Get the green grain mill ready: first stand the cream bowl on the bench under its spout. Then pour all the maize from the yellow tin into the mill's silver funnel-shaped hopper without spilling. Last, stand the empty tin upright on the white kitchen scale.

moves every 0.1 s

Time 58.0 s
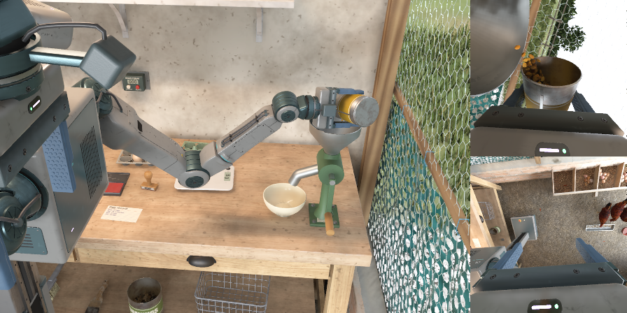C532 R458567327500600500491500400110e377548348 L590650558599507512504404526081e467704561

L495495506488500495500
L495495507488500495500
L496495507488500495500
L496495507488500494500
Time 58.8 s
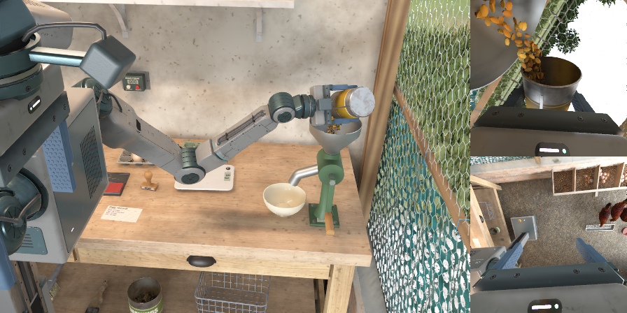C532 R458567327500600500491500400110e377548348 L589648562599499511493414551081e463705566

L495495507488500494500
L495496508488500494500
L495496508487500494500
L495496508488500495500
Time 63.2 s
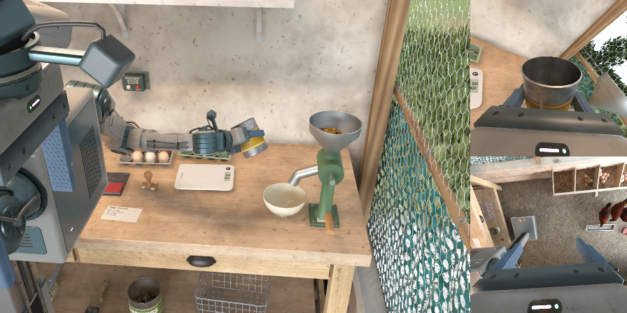C532 R458567327500600500491500400110e377548348 L516693592567530568569441458081e403697603

L449535545513491516500
L449535545512491517500
L449535545511490517500
L450534545511490517500
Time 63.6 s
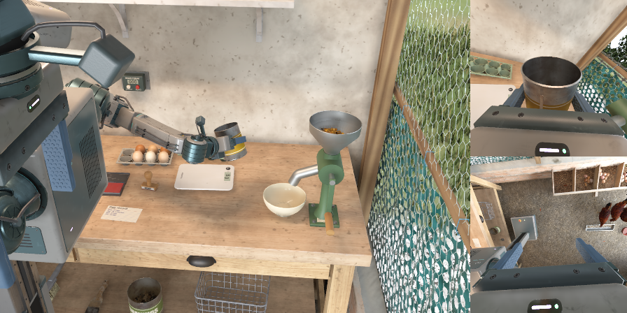C532 R458567327500600500491500400110e377548348 L500705606554530578582461458081e395678615

L449535545511490517500
L449535544510490517500
L450537543509490518500
L453542540508489517500
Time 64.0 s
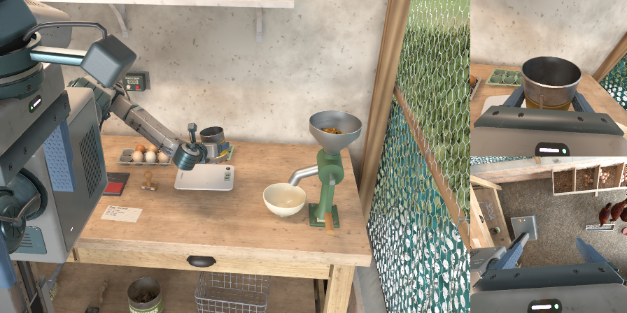C532 R458567327500600500491500400110e378548348 L484717621540529587591482464081e392667620

L458547536507490515500
L466550528505491510500
L475549520503492505500
L484542511
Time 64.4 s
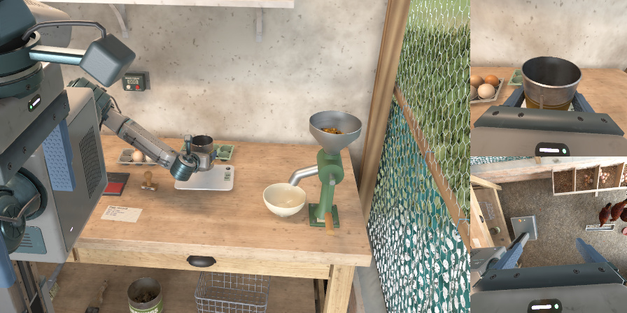C532 R458567327500600500491500400110e378548348 L472732633526527593596499474081e382679612

L491534504500497501500
L496524501
L498516499
L499508499
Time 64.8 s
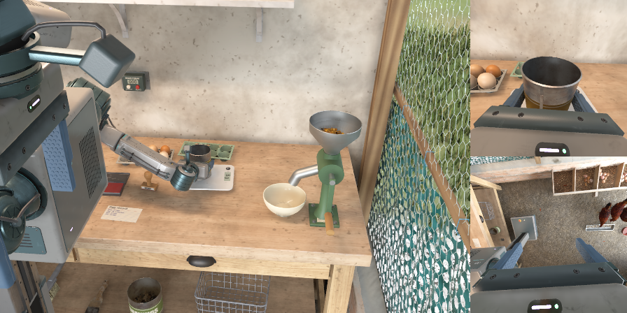C532 R458567327500600500491500400110e377548348 L469744635522527594597500477081e378690605

hold
hold
L499499500
L499499500
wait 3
L499499499
hold
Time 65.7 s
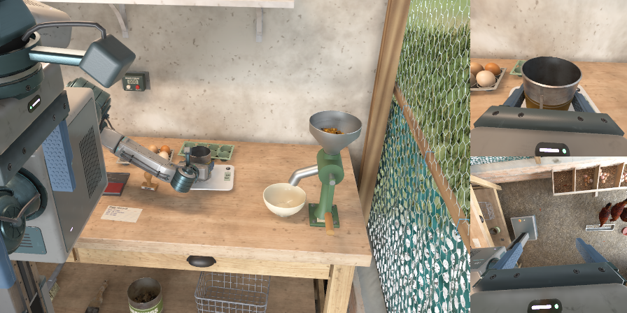C532 R458567327500600500491500400110e377548348 L469745635522527594597500477081e378691604

hold
hold
L499498500500500500528
hold
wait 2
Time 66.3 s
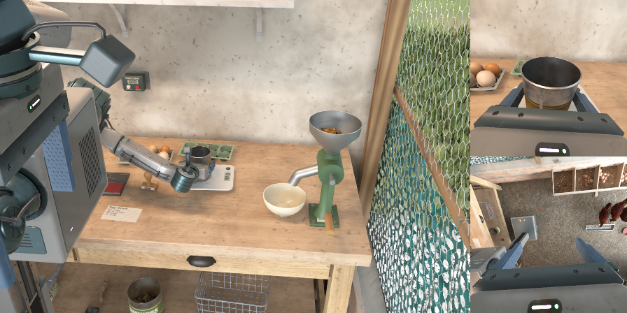C532 R458567327500600500491500400110e377548348 L469745635522527594597500477100e378691604

hold
hold
L499499498
L498498494
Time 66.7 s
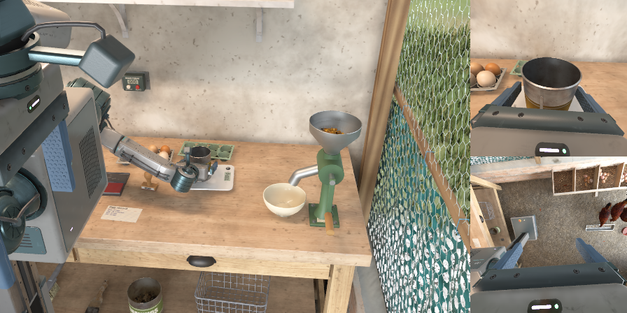C532 R458567327500600500491500400110e377548348 L469745634522527594597500477109e378691604

L497496488
L495493480
L493489470
L491483460500501500500
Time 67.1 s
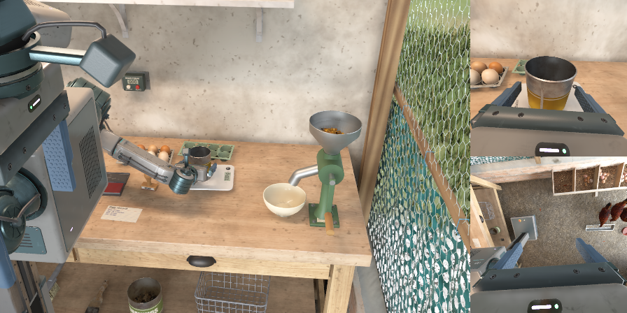C532 R458567327500600500491500400110e377548348 L468743629522527594597500477109e376693602

L490473455500503500500
L490462454500504500500
L493453459501505499500
L498447464501505499500
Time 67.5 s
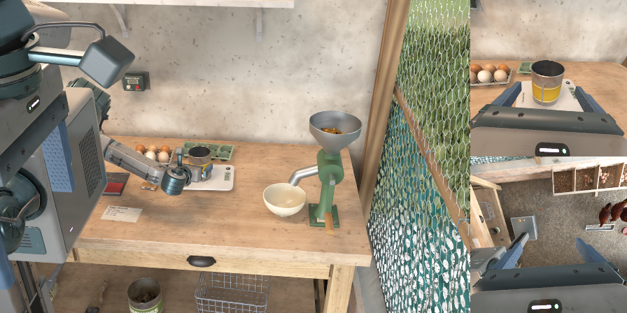C532 R458567327500600500491500400110e377548348 L465733615526527593596500473109e372693599

L505448472500505500500
L513455479500504500500
L516466487500503500500
L515476492
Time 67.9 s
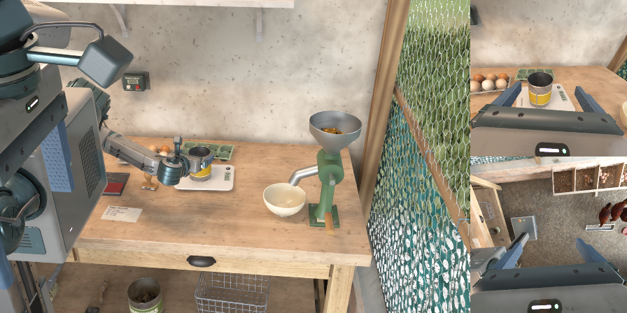C532 R458567327500600500491500400110e377548348 L467719607530527592595500469109e375690603

L511485496
L505491498500501500500
hold
hold
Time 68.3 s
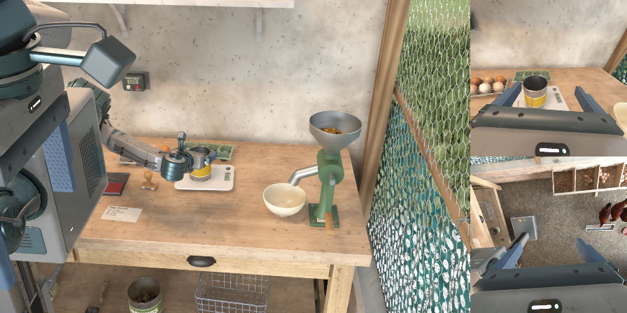C532 R458567327500600500491500400110e378548348 L471715606531527591595500468109e378690604

hold
hold
hold
hold
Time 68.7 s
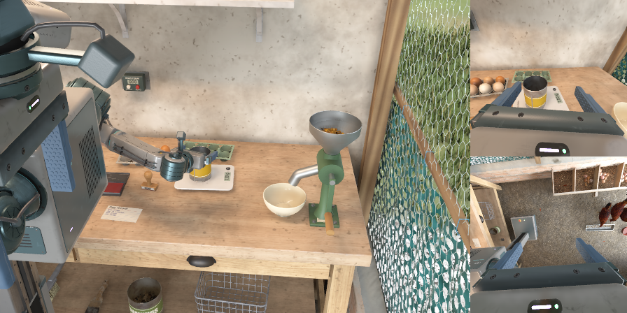C532 R458567327500600500491500400110e377548348 L471715606531527591595500467109e378690604

hold
hold
hold
hold
